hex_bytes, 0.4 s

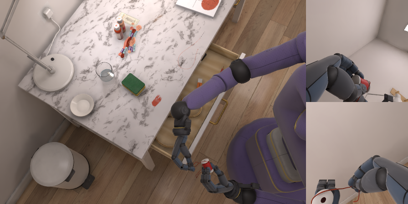R 62 1033 126, 62 20 -76, -78 22 -59, 0, tips 17 41 105, 26 40 107, 7 40 107. L 117 999 115, -46 -38 80, 71 38 59, 8, tips 19 -27 105, 26 -50 107, 7 -50 107. Camera 1976, -7 94 34, 100 7 0

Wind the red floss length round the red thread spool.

70A6538256659067B9FFF800800800800800800800800800803803803800800800FFF800800800800800800800800800
